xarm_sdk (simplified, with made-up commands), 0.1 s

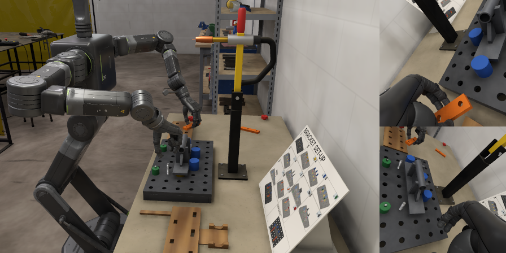R 377 -381 171, 0 0 -100, 64 77 1, 42, tips 15 18 124, 24 75 125, 6 75 125, -10 40 66, -22 39 59. L 428 131 61, 1 0 -100, -81 59 -1, 21, tips 15 -28 124, 24 -64 126, 6 -64 125, -10 -42 56, -22 -42 51. Base. Camera 519 -1345 670, -6 92 -39, 100 7 0
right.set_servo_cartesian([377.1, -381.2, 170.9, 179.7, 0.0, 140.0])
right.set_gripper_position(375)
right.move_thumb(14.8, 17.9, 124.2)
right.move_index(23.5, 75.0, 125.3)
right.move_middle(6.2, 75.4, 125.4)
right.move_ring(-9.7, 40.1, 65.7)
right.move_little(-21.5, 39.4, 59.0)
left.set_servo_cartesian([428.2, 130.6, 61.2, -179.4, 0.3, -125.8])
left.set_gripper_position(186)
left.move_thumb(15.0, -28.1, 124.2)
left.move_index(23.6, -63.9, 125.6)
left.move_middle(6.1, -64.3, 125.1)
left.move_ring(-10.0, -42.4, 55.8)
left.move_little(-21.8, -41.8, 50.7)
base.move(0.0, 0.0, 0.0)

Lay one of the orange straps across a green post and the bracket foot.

right.set_servo_cartesian([377.0, -381.1, 171.5, 179.6, 0.0, 140.0])
right.move_thumb(14.8, 18.0, 124.2)
right.move_middle(6.2, 75.0, 125.3)
right.move_ring(-9.7, 40.1, 65.9)
right.move_little(-21.4, 39.4, 59.1)
left.set_servo_cartesian([404.9, 83.4, 69.5, -179.4, -0.2, -140.8])
left.set_gripper_position(54)
left.move_thumb(16.2, -44.6, 119.5)
left.move_index(23.0, -55.0, 122.2)
left.move_middle(5.8, -56.4, 122.0)
left.move_ring(-10.5, -41.9, 56.4)
left.move_little(-21.1, -41.0, 51.3)
